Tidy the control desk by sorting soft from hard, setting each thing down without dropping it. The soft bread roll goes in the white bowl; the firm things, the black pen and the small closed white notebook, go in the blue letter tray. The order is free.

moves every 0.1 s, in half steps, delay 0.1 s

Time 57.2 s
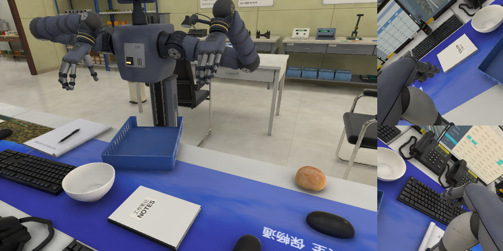C526 R403558461500600500455500410096t515488623i521606624m504606625r487607622l472604602e344515524 L514551445500600500544500590096t515512623i521394624m504394625r487393622l472396602e563554513

hold
Rm500498500
Ri498500500m500481499r500489501l500498501
Ri496500500m500456485r500458494l502476507
Ri495500500m502445462r502437467l506446496
Rm502459456r503450448l507439468
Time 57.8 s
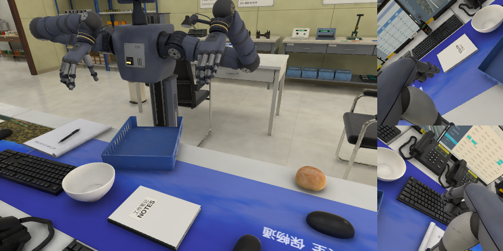C526 R403558461500600500455500410080t515488623i517606624m504561609r488562613l474576609e344515524 L514551445500600500544500590096t515512623i521394624m504394625r487393622l472396602e563554513

Ri498500500m502483469l505462455
Rl501489465
Rm500499494l500500486
Rt500501500i500499500m500500496r500501495l500501494
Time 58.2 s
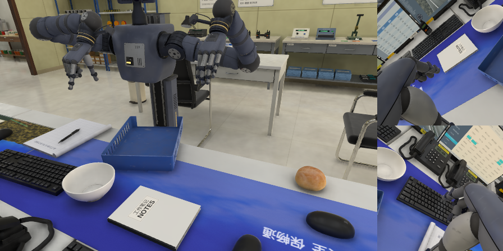C526 R403558461500600500455500410071t515488623i515605624m506544577r490540571l478538563e344515524 L514551445500600500544500590096t515512623i521394624m504394625r487393622l472396602e563554513

R490510507500510500500t500509501i500491501
R475526517500524500500t500513501i500489501
R459544526500538500500t500514499i500485495r500500499
R444556534500552500500t500512493i500486489e485506508
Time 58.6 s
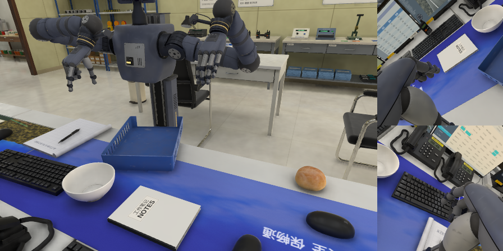C526 R398563464500600500441500419052t515501624i516592624m506544575r490541566l478539560e342517524 L514551445500600500544500590096t515512623i521394624m504394625r487393622l472396602e563554513

R438564539500558500500t500513486i500486483e488492511
R437566541500560500500t501511485i501489488e489486512
R438566539500562500500t501512489i501490494e495484510
R438566539501562501500t501512495i501490499e502474509
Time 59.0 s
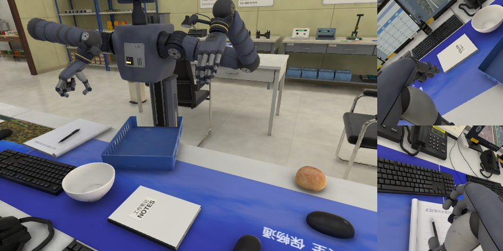C526 R385577473501600500412500452028t516516608i516575608m506544575r490540566l478539560e339515527 L514551445500600500544500590096t515512623i521394624m504394625r487393622l472396602e564555513

R437566541501562501500i501495500e500486506
R437566541500562500500t500502499i500495500e496500504
R438568539500560500500i500497500e489514502
R438572539500558500500t500499500e483530502
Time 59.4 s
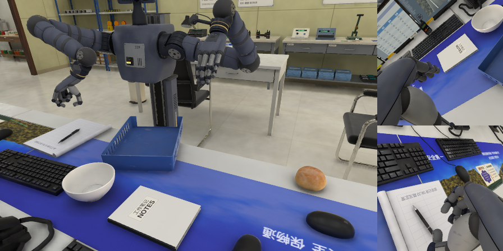C526 R371592482500600499400500497017t517523606i517567608m506544574r490540566l478539560e338514528 L514551445500600500544500590096t515512623i521394624m504394625r487393622l472396602e563554513

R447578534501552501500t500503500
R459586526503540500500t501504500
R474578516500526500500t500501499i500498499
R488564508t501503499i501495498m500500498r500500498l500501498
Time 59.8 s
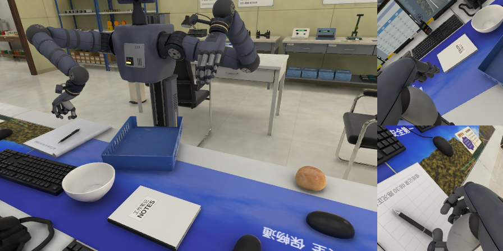C526 R362610487500600500404500527014t517526606i517566608m506544574r490540566l478539560e335525527 L514551445500600500544500590096t515512623i521394624m504394625r487393622l472396602e563555513

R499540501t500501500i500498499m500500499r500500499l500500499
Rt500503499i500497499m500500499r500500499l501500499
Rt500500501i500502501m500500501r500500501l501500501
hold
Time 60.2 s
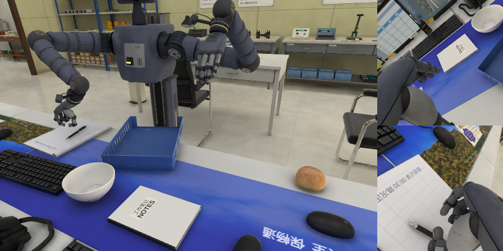C526 R362615488500600500404500528010t517528606i518564607m506543573r490540565l479539559e335528526 L514551445500600500544500590096t515512623i521394624m504394625r487393622l472396602e563554513

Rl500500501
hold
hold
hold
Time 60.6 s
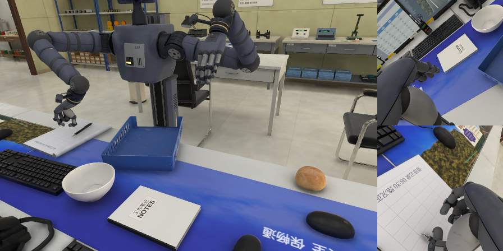C526 R362615488500600500404500528012t517528607i518566608m506543574r490540566l479539560e335528526 L514551445500600500544500590096t515512623i521394624m504394625r487393622l472396602e563555513

R509500516
R519502536
R528502552
R531502558
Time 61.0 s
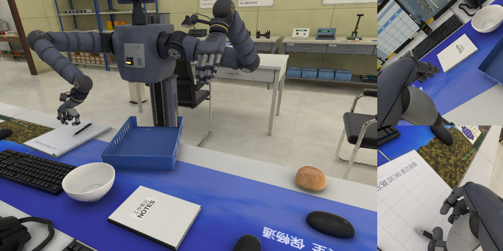C526 R366615494500600499404500528012t517528607i518566608m506543574r490540566l479539560e335528527 L514551445500600500544500590096t515512623i521394624m504394625r487393622l472396602e563554513

R529502550
R522502537
R513500521
R504500507
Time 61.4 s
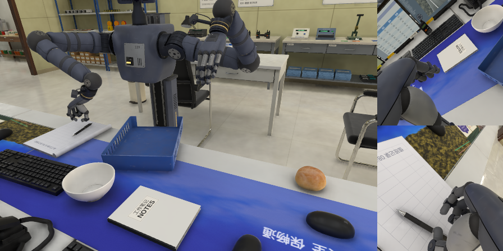C526 R371615502500600499404500528012t517528607i518566608m506543574r490540566l479539560e335529527 L514551445500600500544500590096t515512623i521394624m504394625r487393622l472396602e563554513

R499500501501500499500
hold
R500500500
R500504500
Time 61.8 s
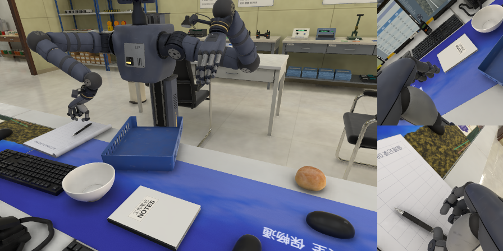C526 R370615503500600500404500528012t517528607i518566608m506543574r490540566l479539560e335529527 L514551445500600500544500590096t515512623i521394624m504394625r487393622l472396602e563554513

R501522501
R501540501
R500546500
R499540501
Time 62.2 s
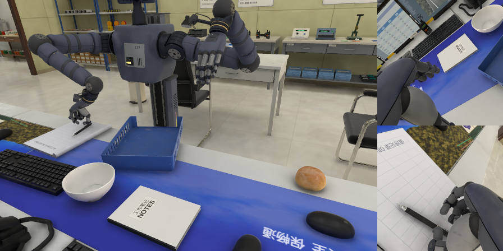C526 R371622503500600500404500528012t517528607i518566608m506543574r490540566l479539560e336533525 L514551445500600500544500590096t515512623i521394624m504394625r487393622l472396602e563555513

R500532503
R501524501
R500512500
R500504500
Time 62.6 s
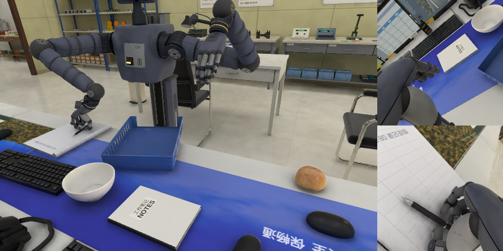C526 R371628503500600500404500528012t517528607i518565608m506543574r490540566l479539560e336537524 L514551445500600500544500590096t515512623i521394624m504394625r487393622l472396602e563555513

hold
Ri499501500
hold
R500504500
R500506500
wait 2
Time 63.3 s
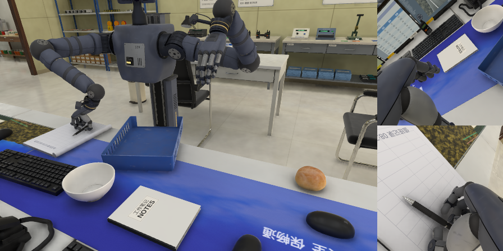C526 R371628503500600500404500528012t517528606i517566607m506543574r490540566l479539560e336537524 L514551445500600500544500590096t515512623i521394624m504394625r487393622l472396602e563554513

Rt500504500i500497501
Rt500505500i500496501
R499506501
Ri500496501
Ri500496501
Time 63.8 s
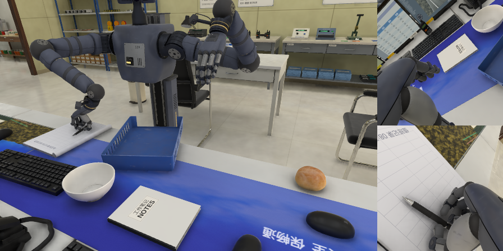C526 R370628503500600500404500528006t517532606i518563607m506543574r490540566l479539560e336537525 L514551445500600500544500590096t515512623i521394624m504394625r487393622l472396602e563555513

Rt500501500i500496501
Rt500502500i500496501
Rt500503500i500496501
Rt500503500i500496500
Rt500503500i500496500
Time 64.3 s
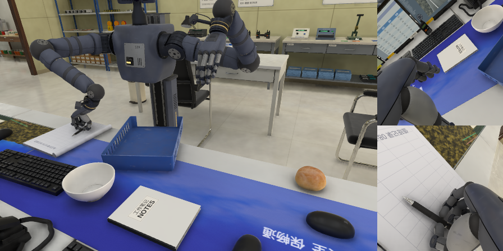C526 R370628503499600500404500528001t517535606i518559607m506543574r490540566l479539560e336537525 L514551445500600500544500590096t515512623i521394624m504394625r487393622l472396602e563555513

Ri500496501
Rt500499499i500499500l500500499
Rt501501498i501497499m500500497r500500497l500500497
Rl501500497
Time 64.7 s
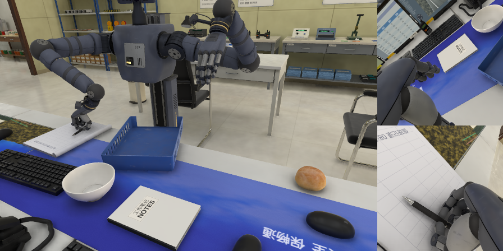C526 R370628503500600500404500528000t517535606i518558607m506543574r490540566l479539559e336537525 L514551445500600500544500590096t515512623i521394624m504394625r487393622l472396602e563555513

Rt500503499m500500497r500500497
Rt500503499m500500497r500500497l501501498
Rm500500497l500500498
R501504499m500500497r500500497l500500498
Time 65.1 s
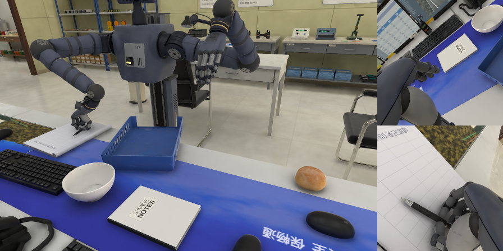C526 R370628503500600500404500528000t517536605i519557606m506543569r490540562l479540556e336537525 L514551445500600500544500590096t515512623i521394624m504394625r487393622l472396602e563555513

Rm500500497r500500497l500500498
Rm500500497l500501498
R501496499i500497500m500501498r500501498
R501486499
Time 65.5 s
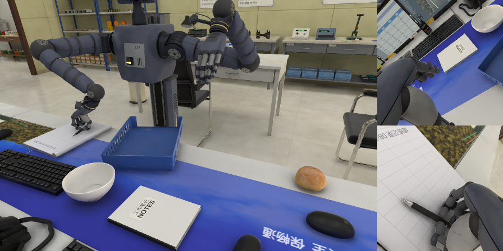C526 R370628503500600500404500528000t517536605i519557607m506544566r490540559l479540553e336537525 L514551445500600500544500590096t515512623i521394624m504394625r487393622l472396602e563555513

R500478500
R499468501t500503499i500497498m500500499r499501499l500501499
R500448500e495460507
R503428500
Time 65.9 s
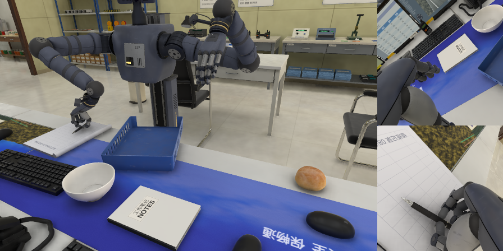C526 R371622503500600500404500528000t517536606i519556607m506544565r490542558l478541552e335532526 L514551445500600500544500590096t515512623i521394624m504394625r487393622l472396602e564554513

R514416498500492500500
R529418496500482500500
R546446494500472500500
R557476492501466501500
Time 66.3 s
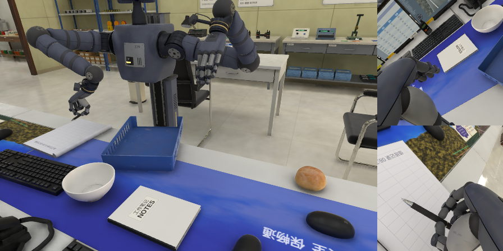C526 R375605502500600499402500519000t517536606i519556607m506544564r490542557l478541552e337521526 L514551445500600500544500590096t515512623i521394624m504394625r487393622l472396602e564554513

R561494490501464501500 L500500500
R563500489500464500500
R563500492499462499500
R563500492499462499500
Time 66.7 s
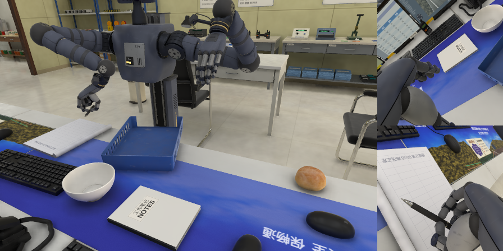C526 R388604500500600500400500492000t517536606i519556607m506544564r490542557l478541552e347521520 L514551445500600500544500590096t515512623i521394624m504394625r487393622l472396602e564554513

R561500490500464500500
R561500490500464500500
R561500490500462500500
R563500492500462500500e525526483
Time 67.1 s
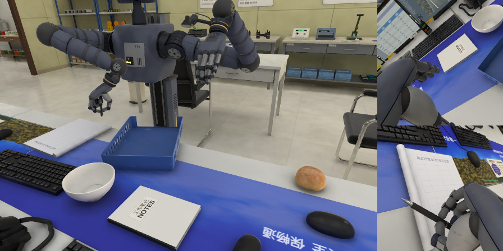C526 R402603498500600500407500464000t517536606i519556607m506544564r490542557l478541552e357520515 L514551445500600500544500590096t515512623i521394624m504394625r487393622l472396602e564554513

R563500492500462500500e519552483
R560502492500464497500e519556485
R561500490499464499500e518554487
R561500490500462500500e522554488
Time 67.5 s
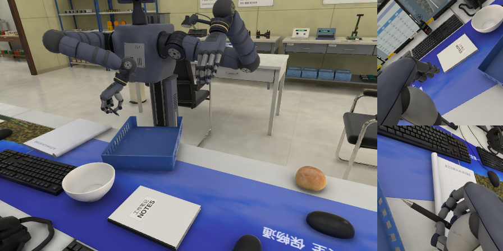C526 R415604496500600500420500440000t517536606i519556607m506544564r490542557l478541552e361531512 L514551445500600500544500590096t515512623i521394624m504394625r487393622l472396602e563554513

R561500490500462500500e519554491
R561500490499464499500e522552494 Le499504496
R561500493499464499500e523554496
R563500492499462499500e524550497
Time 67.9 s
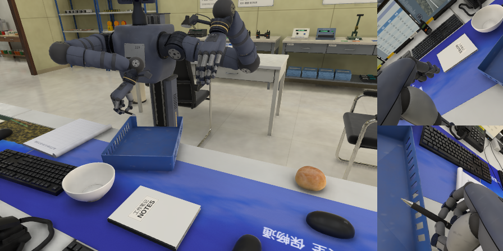C526 R429603494500600500440500420000t517536606i519556607m506544564r490542557l478541552e366543510 L514551445500600500544500590096t515512623i521394624m504394625r487393622l472396602e563554513

R563502492500462500500e526550499
R561500490500464500500e527532497
R561500490499464499500e526528499
R560504492499462499500e524526500
